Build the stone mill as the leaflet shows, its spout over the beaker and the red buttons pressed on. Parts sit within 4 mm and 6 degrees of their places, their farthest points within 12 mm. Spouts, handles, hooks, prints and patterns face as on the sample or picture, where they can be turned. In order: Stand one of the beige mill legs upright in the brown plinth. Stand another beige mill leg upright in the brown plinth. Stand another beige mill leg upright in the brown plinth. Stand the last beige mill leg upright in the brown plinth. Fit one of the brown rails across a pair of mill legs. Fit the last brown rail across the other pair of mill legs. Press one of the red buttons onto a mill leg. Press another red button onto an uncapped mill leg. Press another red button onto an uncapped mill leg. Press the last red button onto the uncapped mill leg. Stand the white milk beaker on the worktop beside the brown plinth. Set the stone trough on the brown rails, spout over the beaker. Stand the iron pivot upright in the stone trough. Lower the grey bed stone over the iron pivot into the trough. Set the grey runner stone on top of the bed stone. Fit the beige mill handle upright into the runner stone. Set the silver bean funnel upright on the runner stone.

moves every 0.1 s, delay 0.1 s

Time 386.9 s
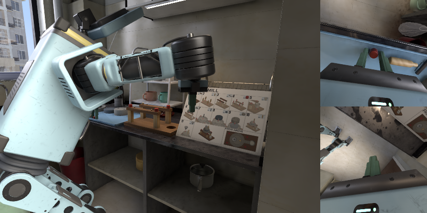C511 R534548441500600500599500513000e521497365 L384592581499600500419499559023e315510565

hold
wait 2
L500496500
L501490500
L502480500500502500500
L505471499500505500500
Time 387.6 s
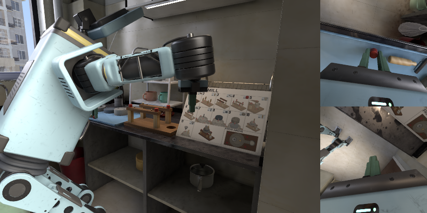C511 R534548441500600500599500513000e521497365 L384589581500600500419499559022e314510564

L512464498500508500500
L521461498500512500500
L531465497500514500500
L538471496500515500500
L543476495500515500500
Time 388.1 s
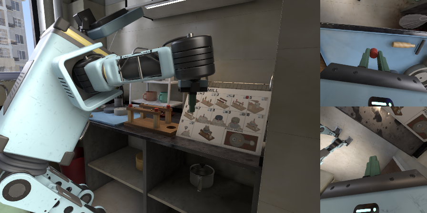C511 R534548441500600500599500513000e521497365 L396570580500600501433499574022e322509571

L546480495500515500500e543496526
L548484495500515500500e547494524
L549487495500515500500e549492521
L549490494500515500500
L549490494500515499500
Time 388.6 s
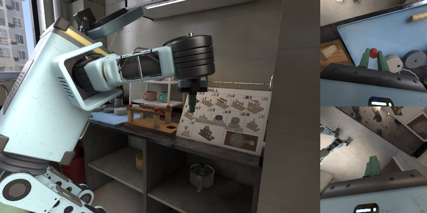C511 R534548441500600500599500513000e521498365 L422560577500600500457499590022e349506583

L549492494500515499500
L549493495500515499500
L550495495500516499500
L550496494500515499500
L550496494501515499500
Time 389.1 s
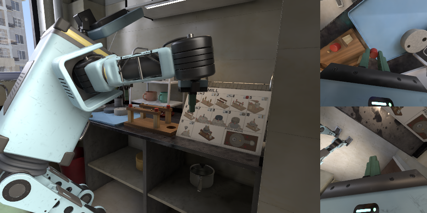C511 R534548441500600500599500513000e521497365 L449556574500600500486500599022e376505586

L548497494501515500500e548494492
L541499495500513500500
L532499497500510499500
L519500498500506499500
L509499499
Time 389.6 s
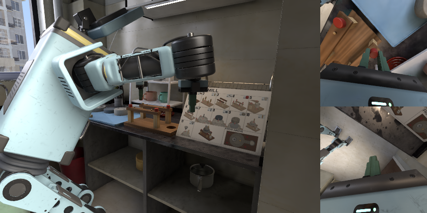C511 R534548441500600500599500513000e521497365 L472555572501600500509500600022e396503582

L503500500
L501500500
hold
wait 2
L499503500
L499507500500501500500
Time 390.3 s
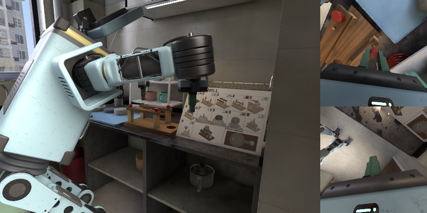C511 R534548441500600500599500513000e521497365 L473555571501600500510500600022e397503581

L499511500
L499512500
L499512500
L500511500
L500512500
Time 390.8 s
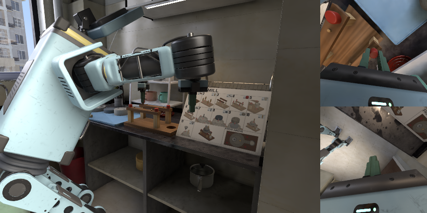C511 R534548441500600500599500513000e521497365 L472560572501600500511500599022e396506582

L501512500
L500510500
L500511500500500501500
L500512500
hold
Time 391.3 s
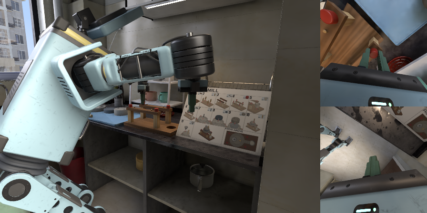C511 R534548441500600500599500513000e521497365 L473563572502600501511499599022e396507582

hold
L499507500
L499503500500500501518
L500502501
L500501500
hold
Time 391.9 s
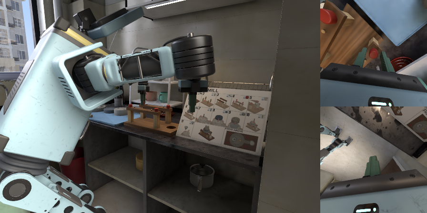C511 R534548441500600500599500513000e521497365 L473563572501600501511499599040e396508582

L500498500
L500496500
L499492501
L494488503500498500500
L486485505500496500500e486489504
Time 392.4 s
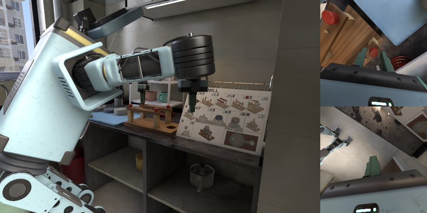C511 R534548441500600500599500513000e521497365 L471560572501600501510499600040e395506582

L474488510500492500500
L463493515500489500537
L455497518500487500500
L452499519499486500500
L451501519499485501500
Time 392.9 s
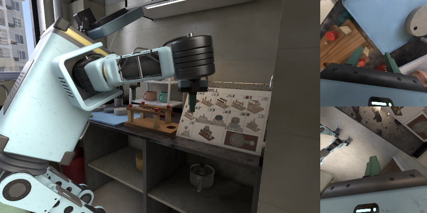C511 R534548441500600500599500513000e521497365 L451556580501600501488500599077e374505586

L452502519500485501500
L452502519500486501500e451499496
L452501519499486500500
L451501520500485500500
L451503520500485501500
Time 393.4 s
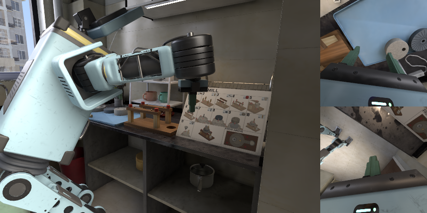C511 R534548441500600500599500513000e521497365 L424557591501600500461500592077e347506583

L451502519500486501500
L451502519499486500500
L452502519499486500500
L452503519500485501500
L452503519500485501500
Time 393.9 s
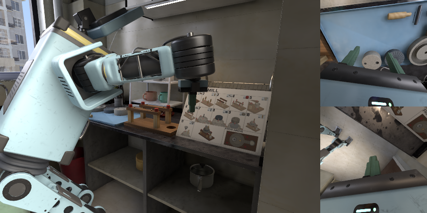C511 R534548441500600500599500513000e521497365 L396558601500600500437500578077e325508573

L451503520500486500500
L451504520500486500500e473504480
L451504519500485501500e477505481
L452504519500485501500e480505483
L452504519500486500500
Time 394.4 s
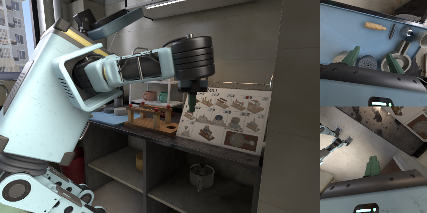C511 R534548441500600500599500513000e521498365 L369560611500600499418500557077e311510562

L452506520500486500500
L452507519500485501500
L452507519500485501500e490503490
L452509519501485500500
L454512519501485500500
